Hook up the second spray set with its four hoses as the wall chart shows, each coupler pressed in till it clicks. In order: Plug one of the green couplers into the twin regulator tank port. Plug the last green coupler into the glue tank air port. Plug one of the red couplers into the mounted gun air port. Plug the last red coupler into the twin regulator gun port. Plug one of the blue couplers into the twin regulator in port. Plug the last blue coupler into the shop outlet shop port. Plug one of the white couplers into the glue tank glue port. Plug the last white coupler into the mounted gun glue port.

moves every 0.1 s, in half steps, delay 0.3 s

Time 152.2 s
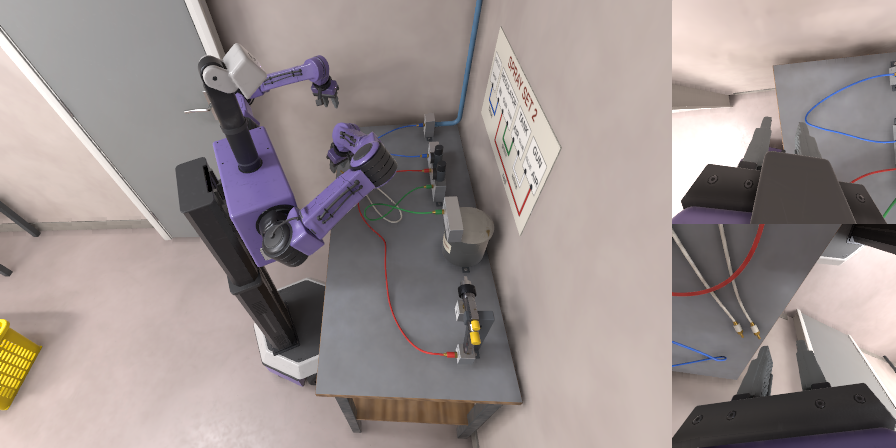C551 R464732508474591533420499440034e497647413 L461710579513593535593500464034e372678564

R514582578
R512564553
R506540531
R504520515
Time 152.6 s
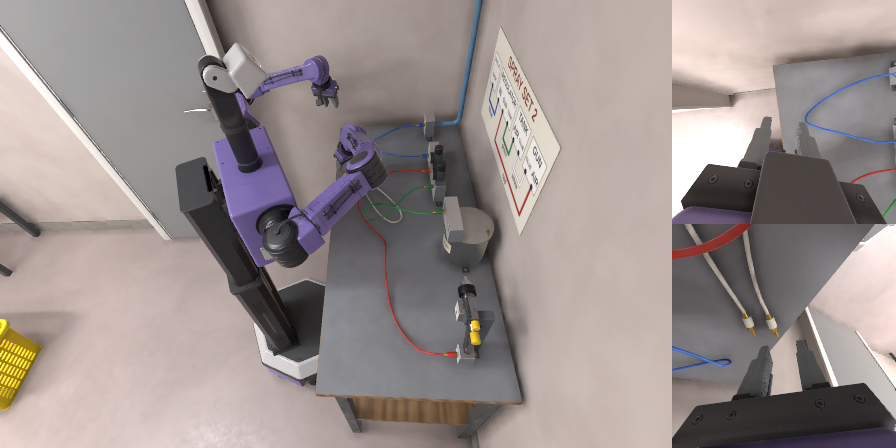C551 R468749528473590535420499440034e491670431 L461710579513593535593500464034e372678564

hold
hold
R500500500
hold
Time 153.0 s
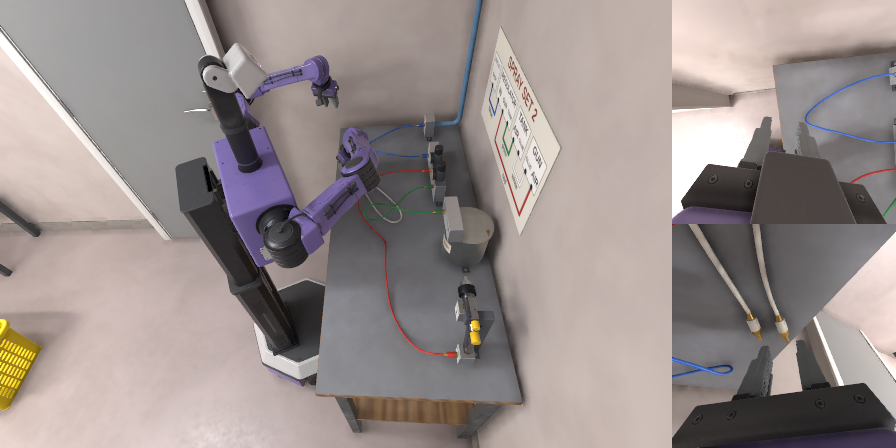C551 R469754532473589536420500440034e488675434 L461710579513593535593500464034e372678564

R500504500501498503500
R500510500507492505500
R500522500511486509500
R499536497518480514500
R499544497517480516500
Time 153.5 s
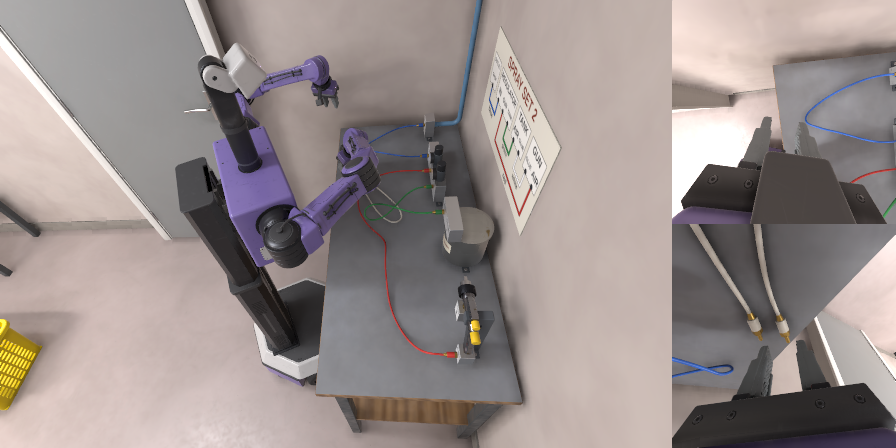C551 R469755532472589537420500439034e488676434 L461710579513593535593500464034e372678564

R500548496514484513500
R499546497509490509500
R501542498
R500532500
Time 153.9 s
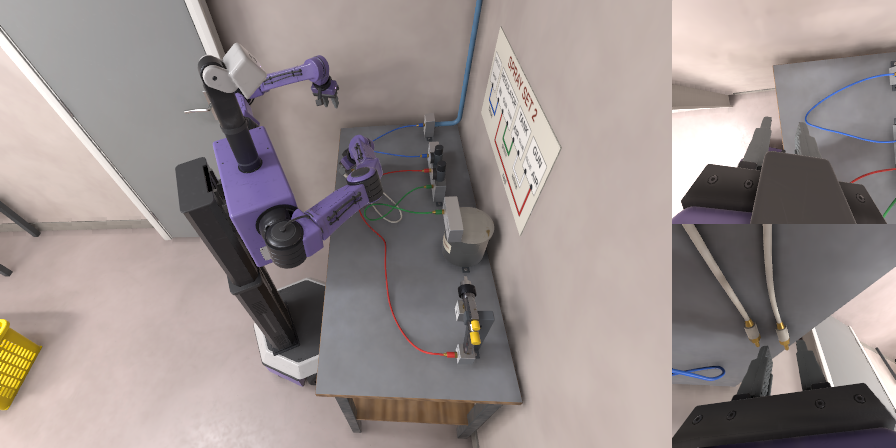C551 R469761532461583541427500432034e490686431 L461710579513593535593500464034e372678564

hold
R500508500
hold
hold
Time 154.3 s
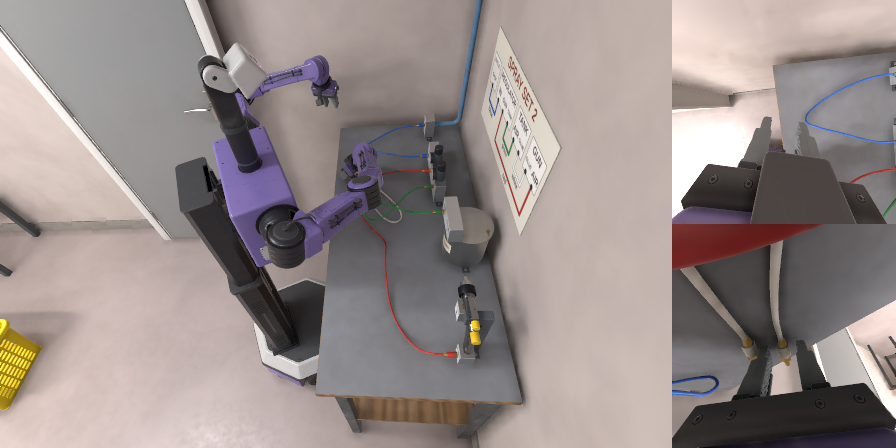C551 R469766532459581541429500430034e489691431 L461710579513593535593500464034e372678564

hold
R500500500500500500466
hold
hold
hold
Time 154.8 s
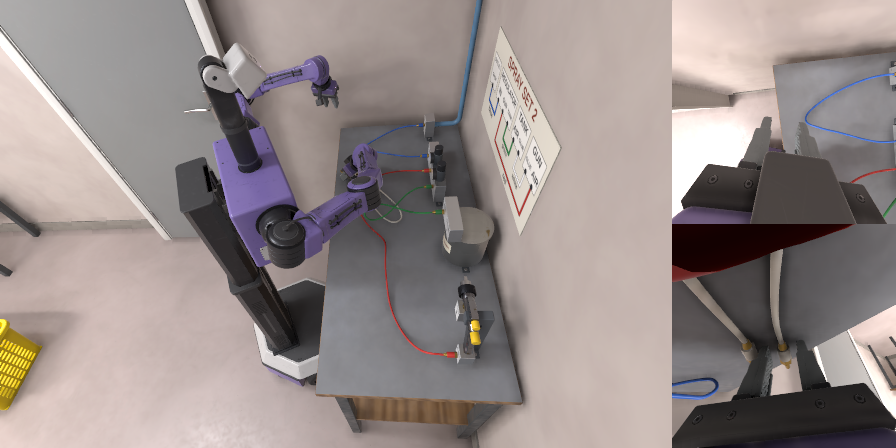C551 R469767532459581542428500430031e489691431 L461710579513593535593500464034e372678564

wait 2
R494484499499506497500e509484495
R487466501495516496500 L502500501
R475438502492528492500 L509502509
R466420503489538491500 L521504518
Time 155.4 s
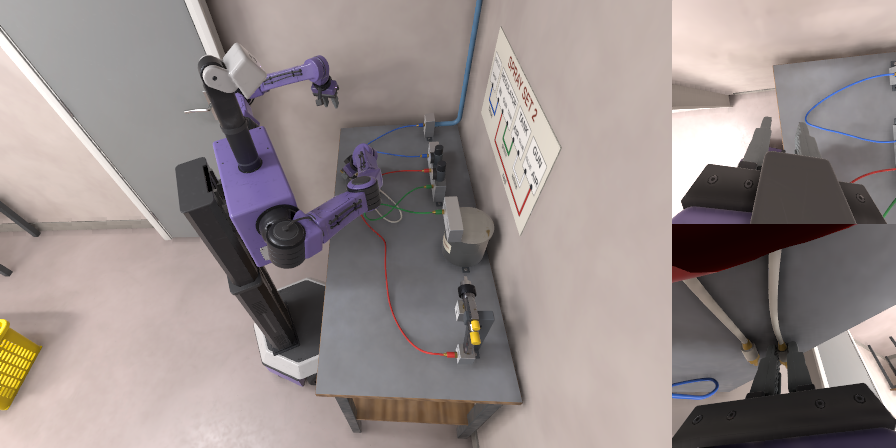C551 R469767532460581542428500430014e489691431 L461710579513593535593500464034e372678564

R456402500484542491500e483364519 L529508524501498498500
R450394495483542490500e470368519 L535510529503498499500
R441386489482536492500e466378509 L539512530503496499500
R433378484484530493500e471402502 L544516528503496499500
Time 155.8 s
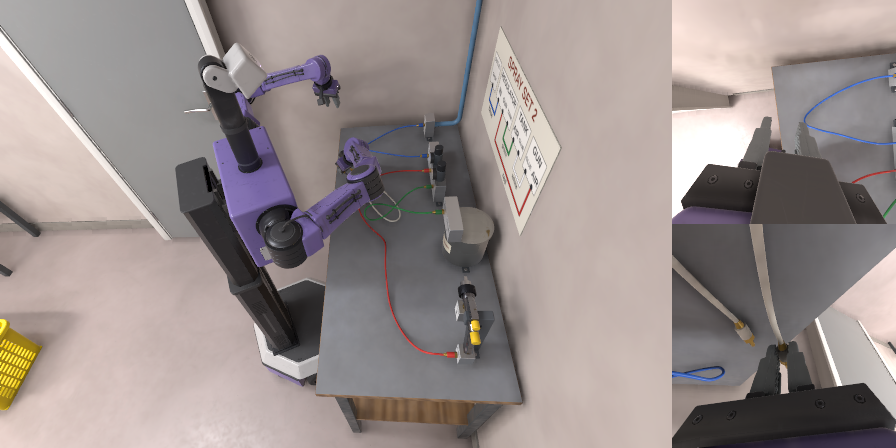C551 R464756533471585544417501444014e490675432 L463711582513593535594500465034e374676565

R426370474485520494500e477414492 L551524514503492499500
R422366463485512494500e488432484 L554536496503488497500
R432374437487506494500e500426465 L550548465505484498500
R448390405488502497500e512420442 L544554441505480498500
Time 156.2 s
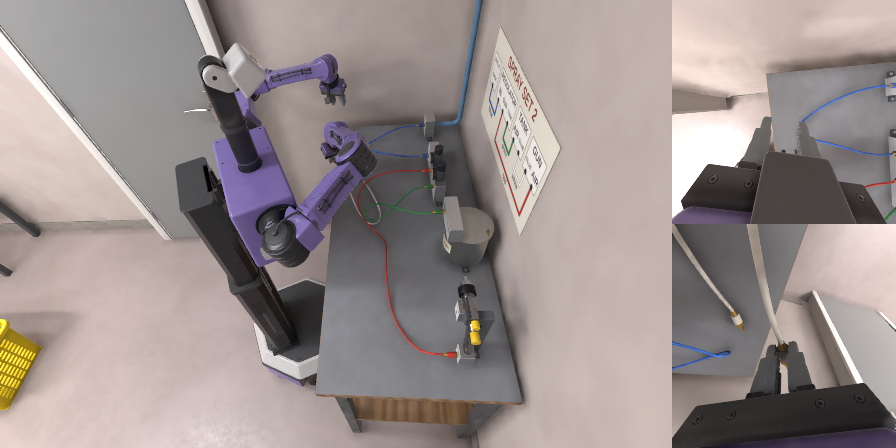C551 R454737530483590540408500460014e485657433 L470713586512592536594500467034e380674566

R478420372e530416413 L535558421505478498500
R503452349494500499500 L531558411503478497500
R525480338 L528560407503478499500
R537498337 L528560407503478499500
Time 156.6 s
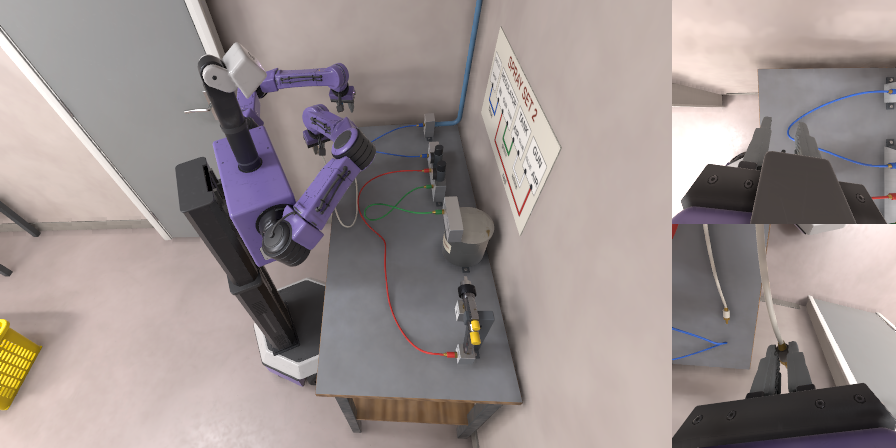C551 R445721521486592536407501463014e485648429 L477721581510592539597500475034e387672567

R539506347e542468370 L526560411503478499500
R536508363e535482380 L526558415503478499500
R529508390e528494401 L522550426503482499500
R522506420e520500426 L517540442503486499500
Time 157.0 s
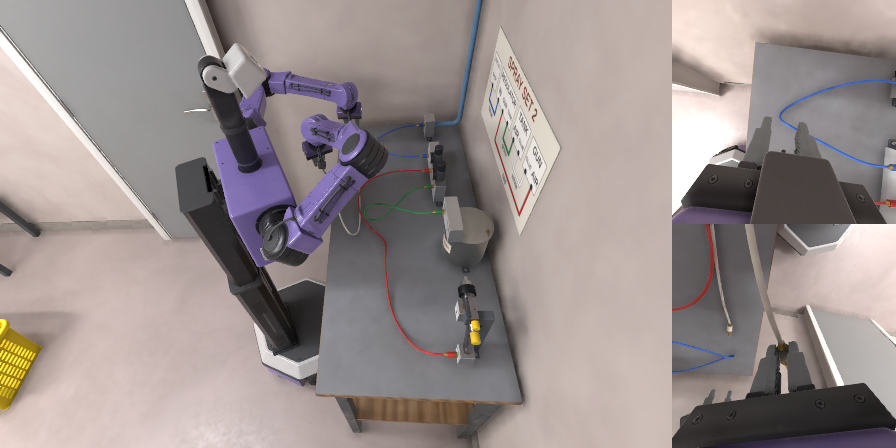C551 R450717493487593535407500463014e493635405 L482731565505591542599500489034e400670567

R513504451e511502455 L510524463
Re505502478 L505512483500496500500
hold
hold
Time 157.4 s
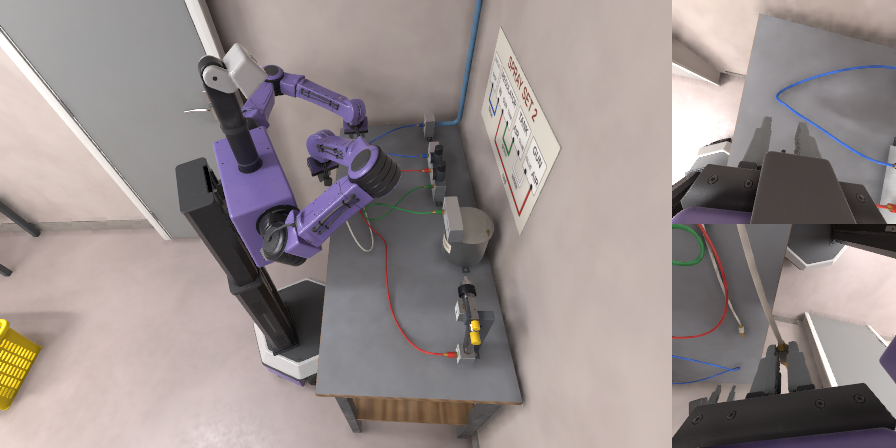C551 R454718478486593534407500463014e497634391 L485738554501590544600500498034e411669565

hold
hold
hold
hold
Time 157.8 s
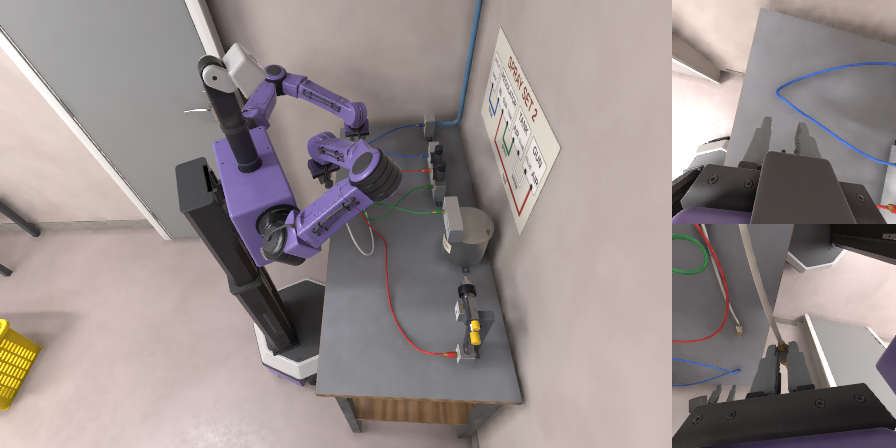C551 R454718477486593533407500463014e497634390 L485739554501590544600500499034e412668565

hold
hold
hold
hold
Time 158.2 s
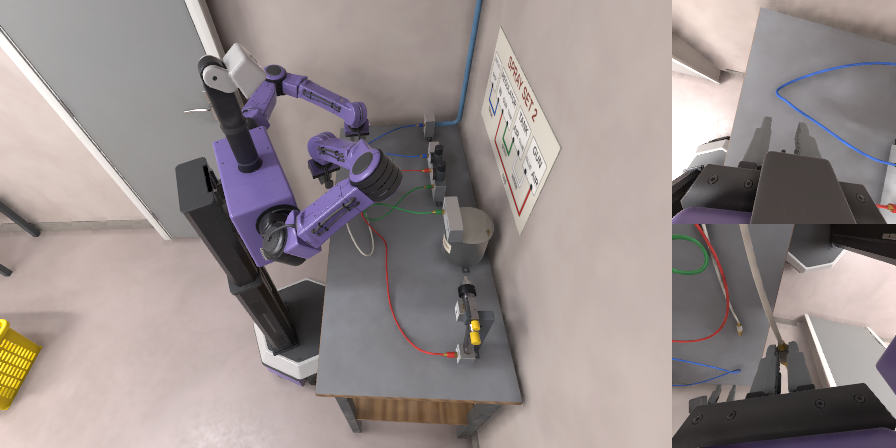C551 R454718477486593533407500463014e497634390 L485739554501590544600500499034e412669565

hold
hold
hold
hold
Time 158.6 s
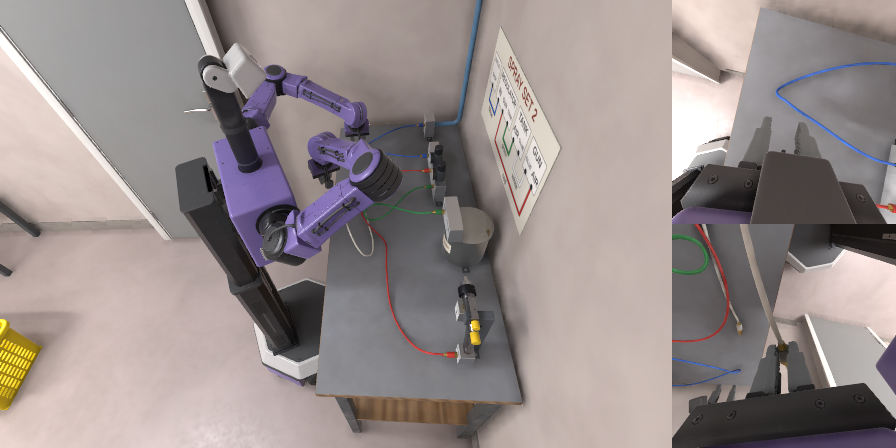C551 R454718477486593533407500463014e497634390 L485739554501590544600500499034e412669565

hold
hold
hold
hold
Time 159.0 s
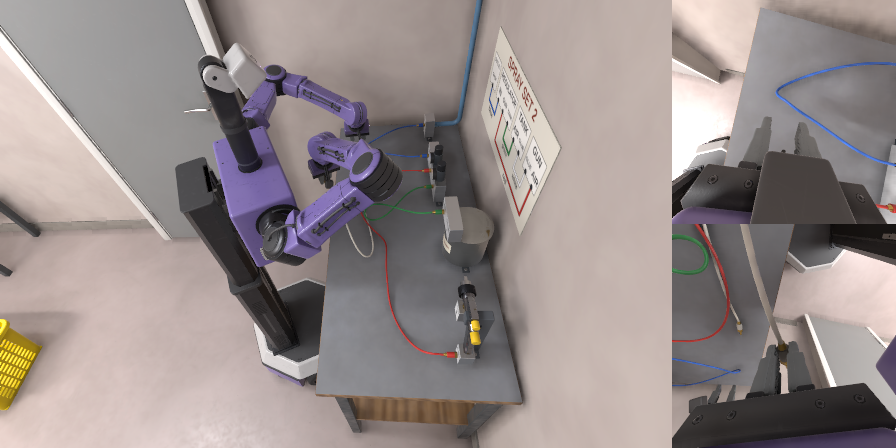C551 R454718477486593533407500463014e497634390 L485739554501590544600500499034e412669565

hold
hold
hold
hold
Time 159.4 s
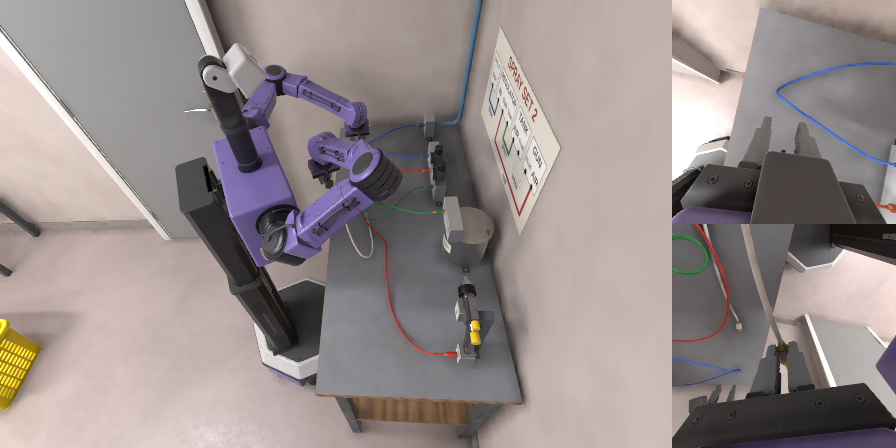C551 R454718477486593533407500463014e497634390 L485739554501590544600500499034e412669565

hold
hold
hold
hold
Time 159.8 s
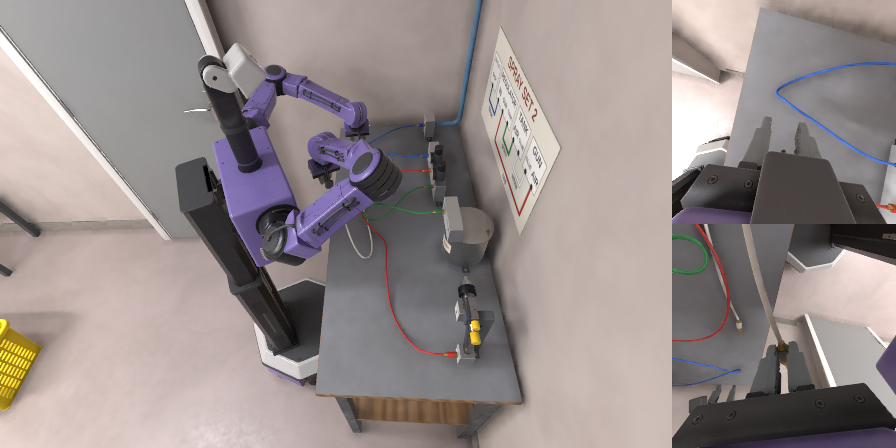C551 R454718477486593533407500463014e497634390 L485739554501590544600500499034e412669565

hold
hold
hold
hold
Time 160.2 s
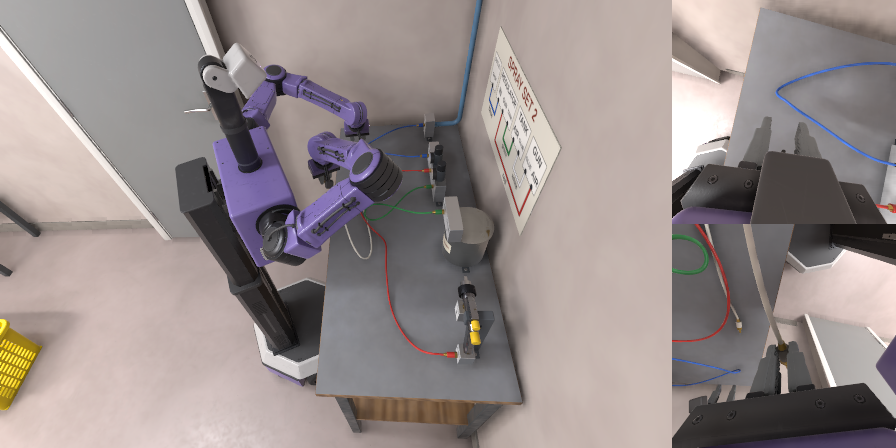C551 R454718477486593533407500463014e497634390 L485739554501590544600500499034e412669565

hold
hold
hold
hold
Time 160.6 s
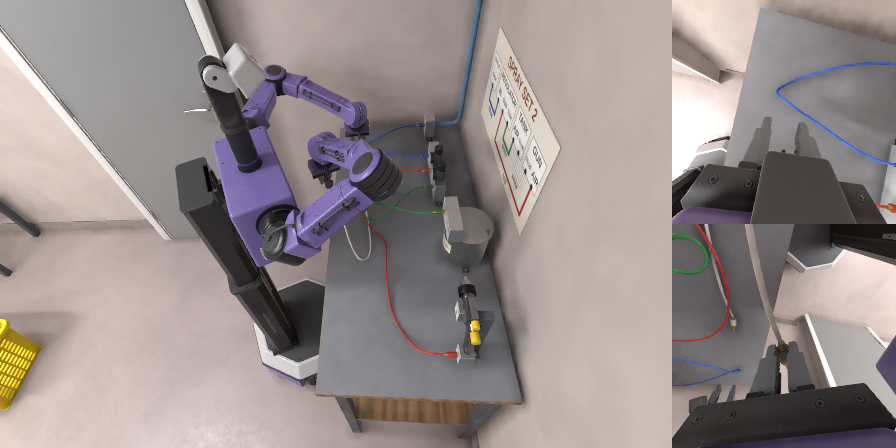C551 R454718477486593533407500463014e497634390 L485739554501590544600500499034e412669565

hold
hold
hold
hold
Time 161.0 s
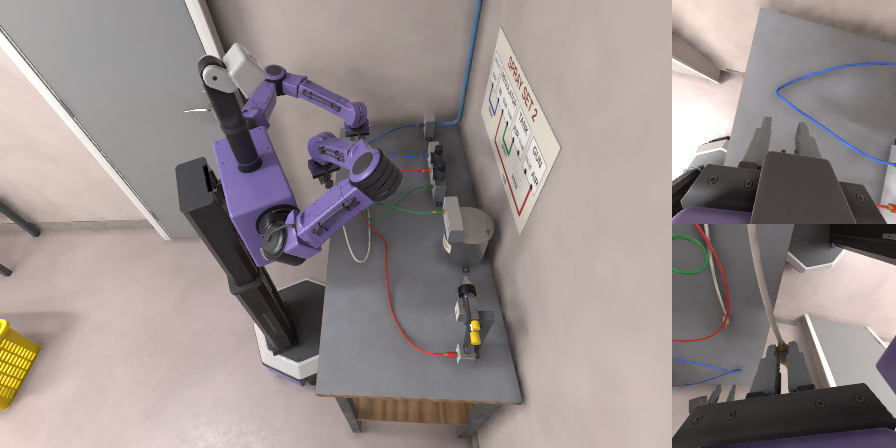C551 R454718477486593533407500463014e497634390 L485739554501590544600500499034e412669565

hold
hold
hold
hold
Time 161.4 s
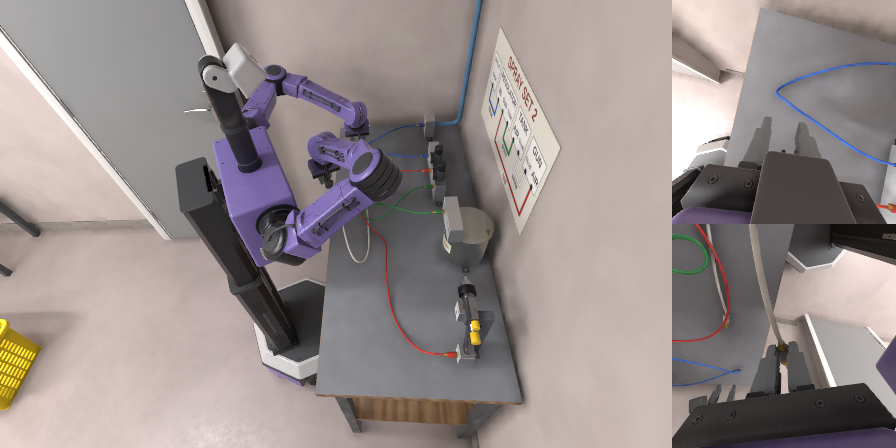C551 R454718477486593533407500463014e497634390 L485739554501590544600500499034e412669565

hold
hold
hold
hold
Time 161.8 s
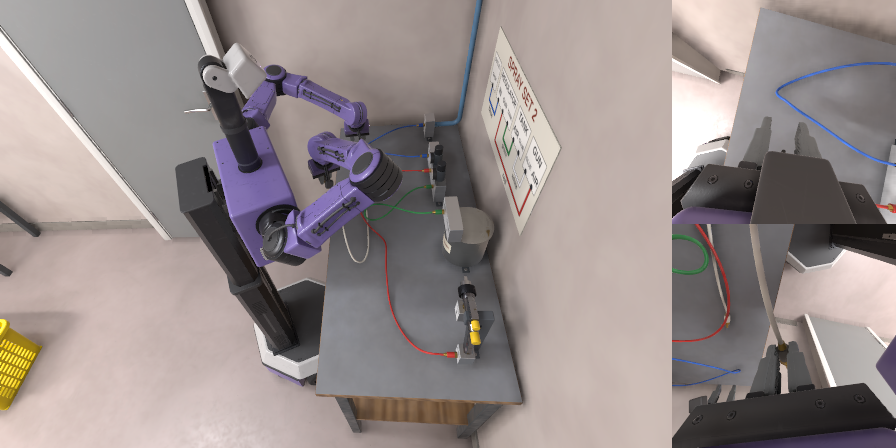C551 R454718477486593533407500463014e497634390 L485739554501590544600500499034e412669565

hold
hold
hold
hold
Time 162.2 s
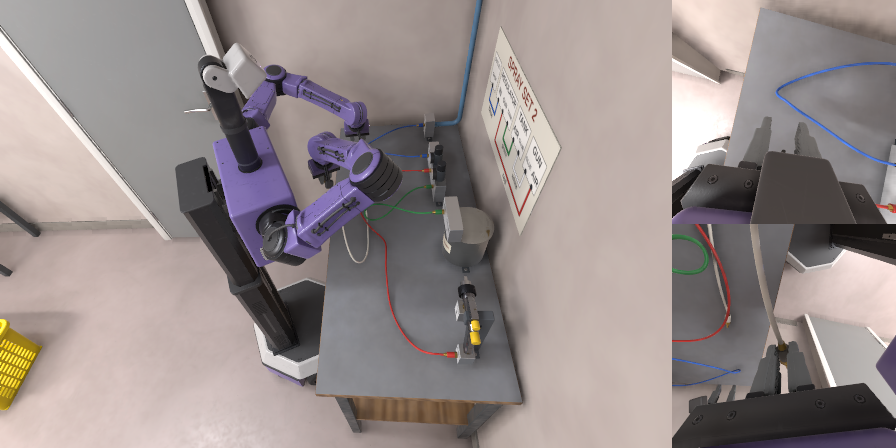C551 R454718477486593533407500463014e497634390 L485739554501590544600500499034e412669565

hold
hold
R498480499 L498488499500510500500
R495456498 L496474498498522499500
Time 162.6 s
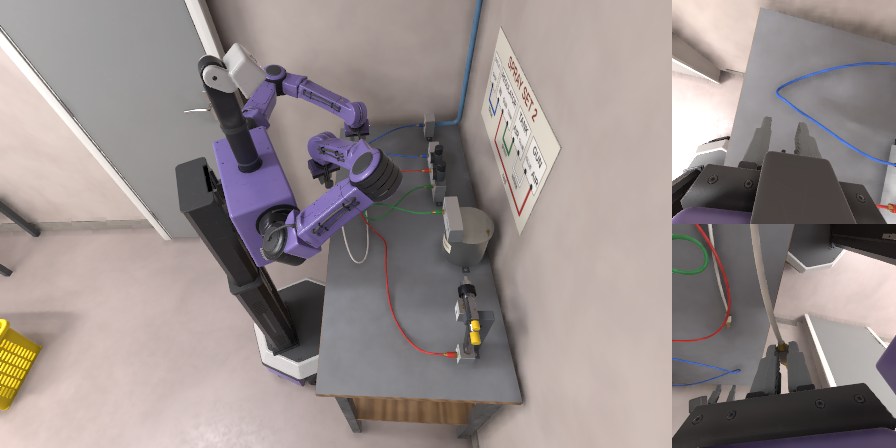C551 R454718477486593533407500463014e497634390 L485739554501590544600500499034e412669565

R493420497499500497500e486478472 L493456497498538499500
R487390494e482472466 L489442495497552501500
R485362494e476468461 L487428494497564501500
R485342489498500499500e470462458 L487420494497572503500
R492334479497506501500e463460451 L485416494497576503500
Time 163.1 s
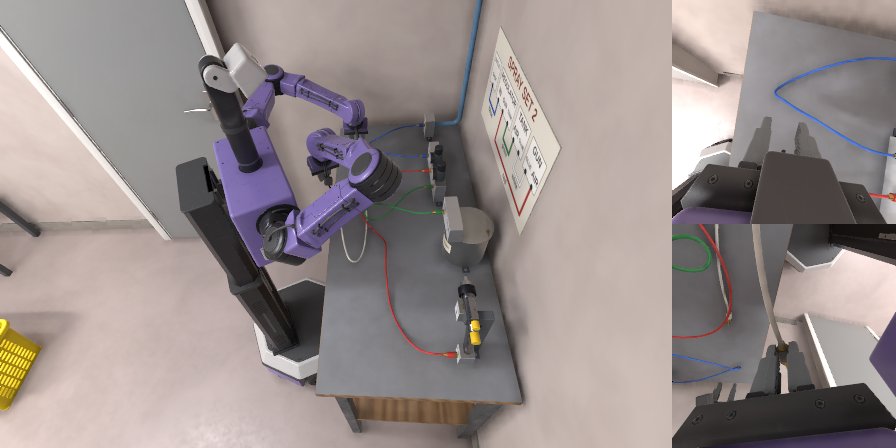C551 R454713477487593534407500463014e496632388 L485736554505590543599500489034e408668566

R503332469497512501500e460460441 L485416494497578503500
R520338450497522501500e456464426 L484416491497578503500
R537346431498532499500e454470412 L484416491497578503500
R556360413498544499500e451480398 L484420491498574504500
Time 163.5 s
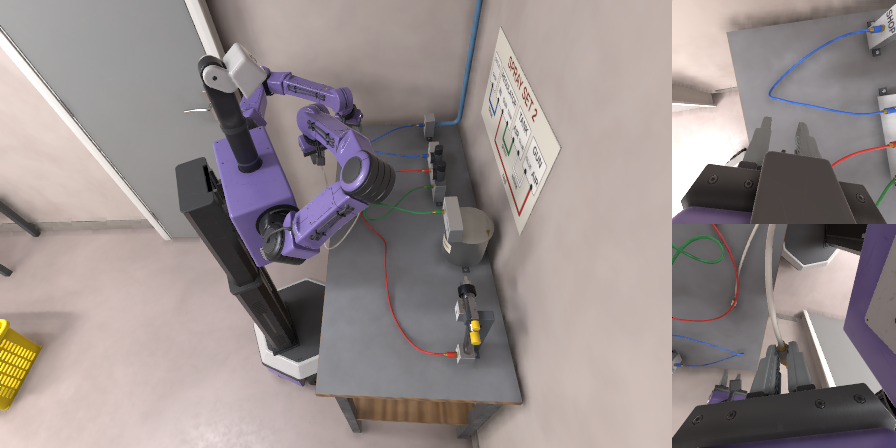C551 R452690475488594533407501464014e492627381 L483724553519591537589500454034e396669567

R569374399498552499500e450490390 L484426491498568504500
R579384391498558499500e451500393 L486440492498556504500
R584390384497560501500e463514405 L490452493498544504500
R587394383497560501500e480524421 L495470498499528502500
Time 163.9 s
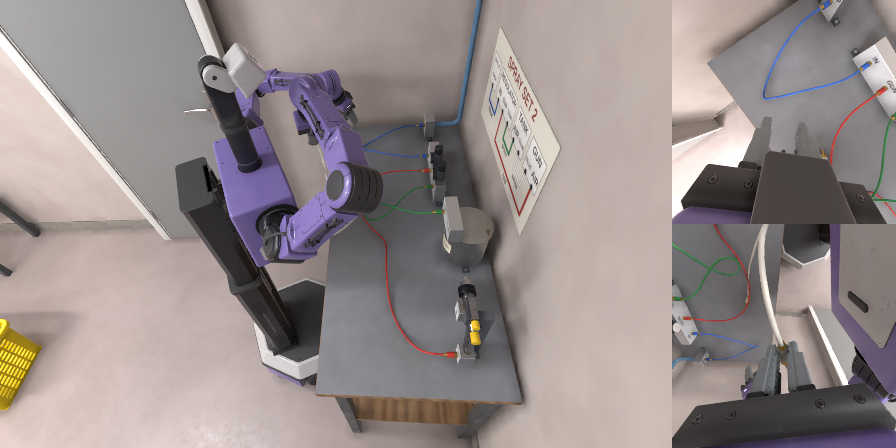C551 R458663464494594534402501482014e483622363 L480709551532592522558500418034e383671567

R587396383497560501500e491528437
R583402390498558499500e492522453 L500496500
R577410401498554499500e493516466
R562428418498544499500e491508476
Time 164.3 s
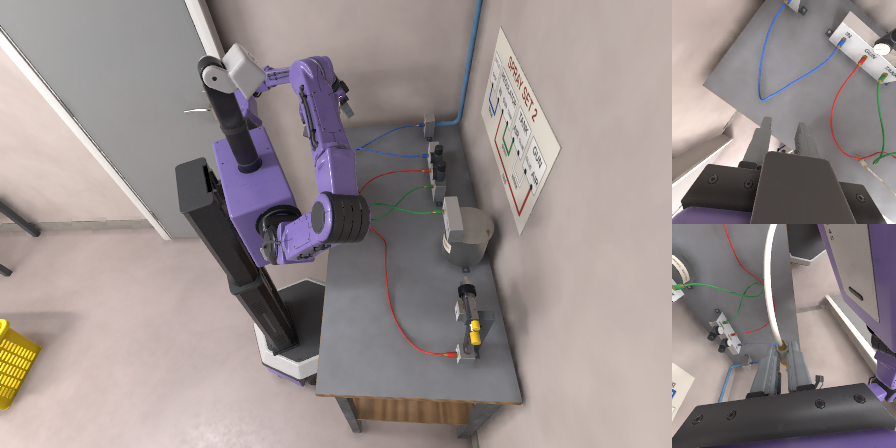C551 R470645446505594535401500514014e479625349 L478702550535593514537500407034e381672566

R546446440498534499500e488502484
R528466462
R515482480498512499500
hold
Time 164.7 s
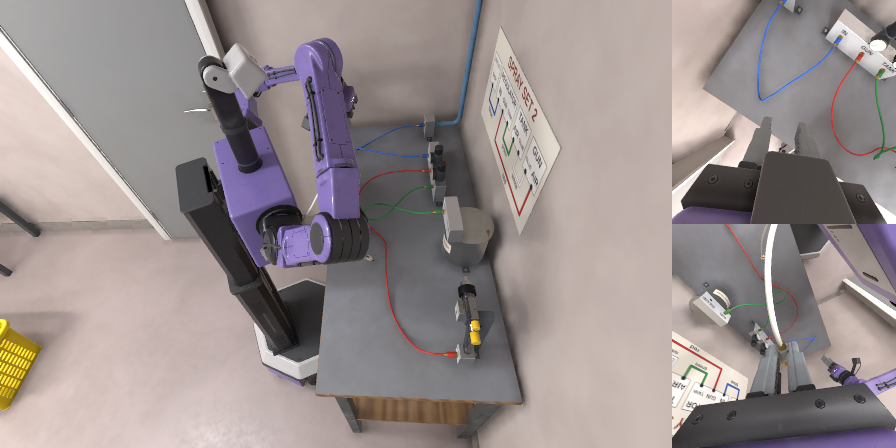C551 R481633432513594532408500538014e478627345 L478701550535593513536500407034e381672566

hold
hold
hold
hold
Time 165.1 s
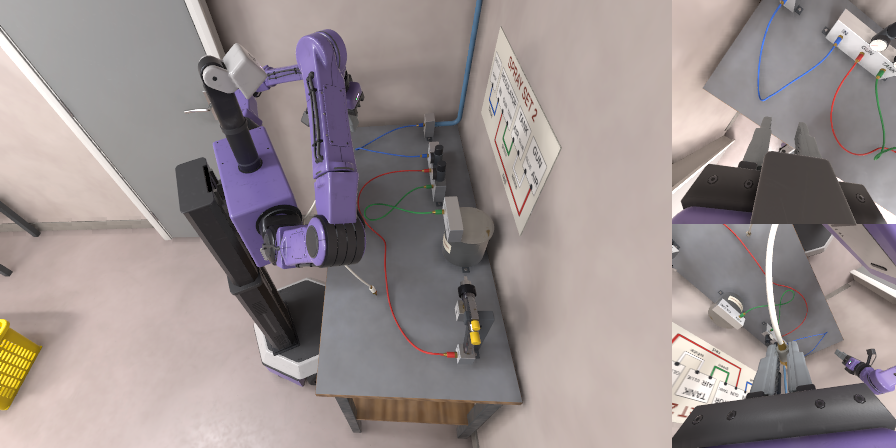C551 R485628428516594530411500546014e476626343 L478701550535593514536500407034e381672566

hold
hold
R513508499500508500500
R530516500500518500500
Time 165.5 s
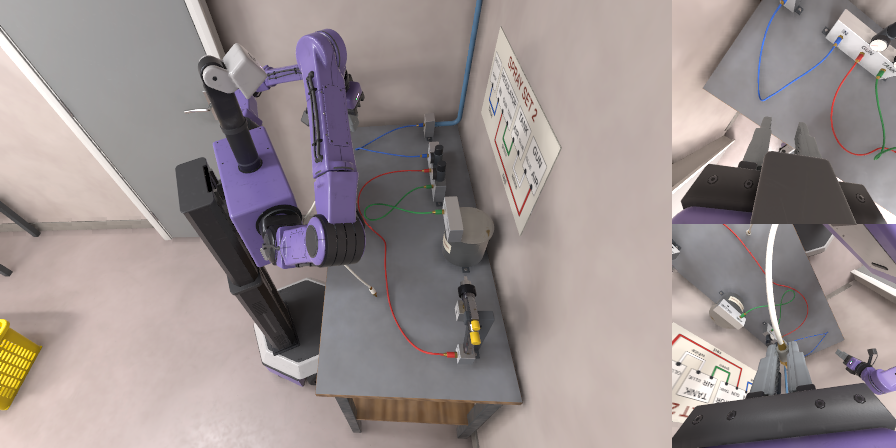C551 R485628428516594530412500547014e476626343 L478701550535593514536500407034e381672566

R555528498502534501500
R574540496502548501500
R592554490503562499500e513516490
R600566485501570498500e515518491
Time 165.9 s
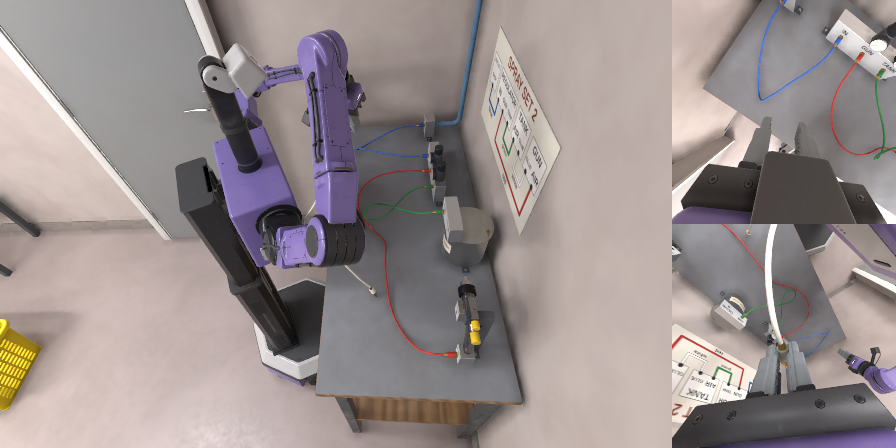C551 R486629428517594530413500550014e476627343 L478701550535593514536500407034e381672566

R602576477501576498500e515522487
R601586468501578498500e513522486
R595596459501578498500e511526481
R589604452501578498500e510530478
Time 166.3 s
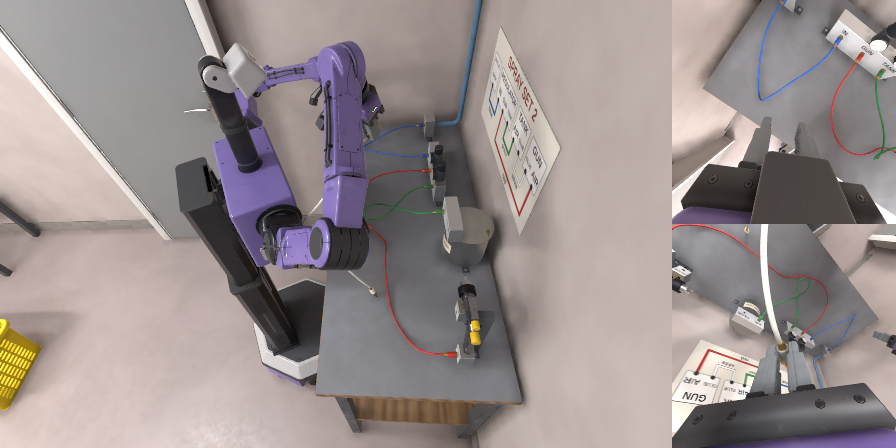C551 R499637427525594524432500573014e478629342 L478701550535593514536500407034e381672566

R581618444500576500500e511536474
R574632441500574500500e514542473
R564646445500566500500e517550471
R552658451500554500500e521556472
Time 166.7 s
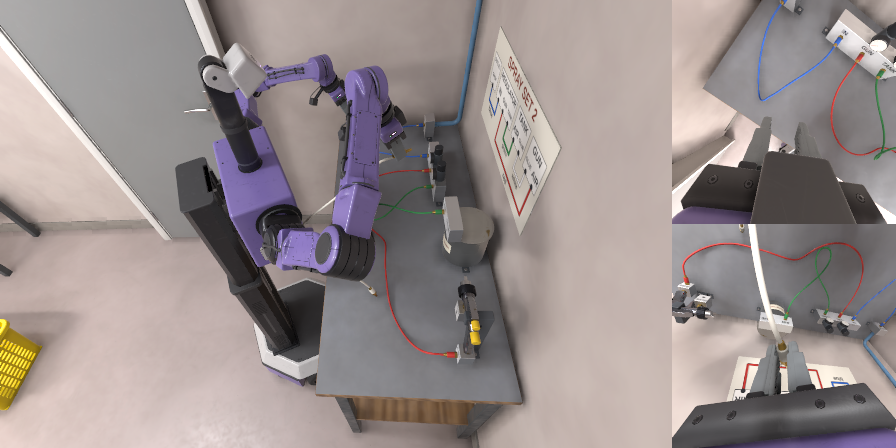C551 R516654420534593510473499596014e480634338 L478701550535593513536500407034e381672566

R538664462500536500500e523564473
R525670474499520502500e523570473
R512674483499504502500e523574477
R504674491501494503500
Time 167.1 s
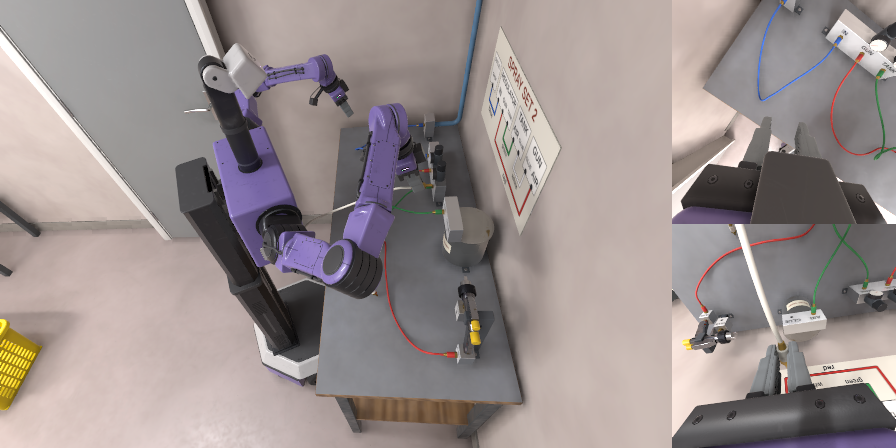C551 R527677412535594498508499600014e483643334 L478701550535593513536500407034e381671566

R500664496501490503500
R496646498501488503500
R496616498502490501500
R496588500502492501500
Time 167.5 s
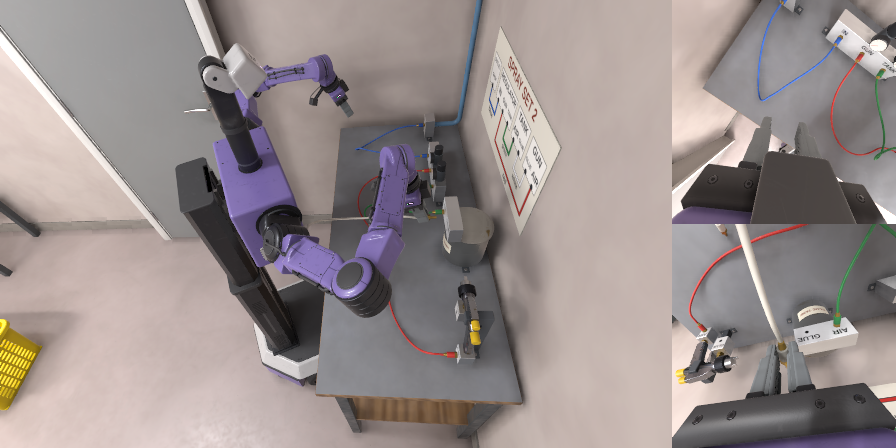C551 R529704409534594496512500599014e487654331 L478701550535593514536500407034e381672566

R498552499
R497526501500496500500
hold
hold
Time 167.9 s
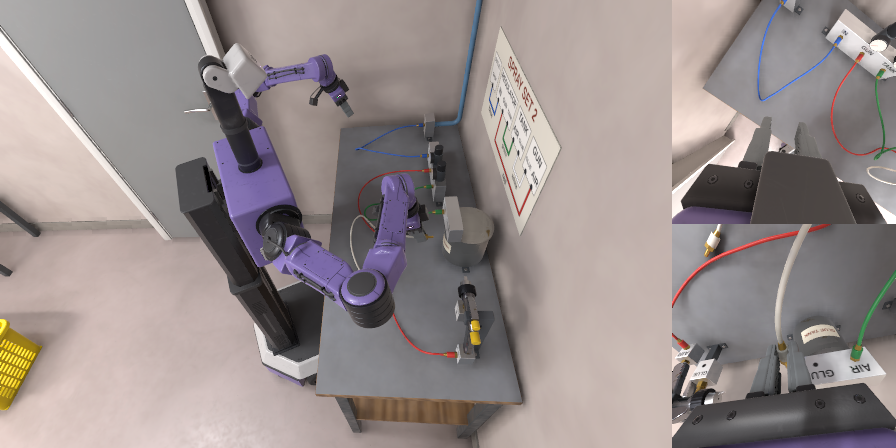C551 R529723409533594498507500600014e488659330 L478701550535593514536500407034e381672566

R500500500
hold
hold
hold
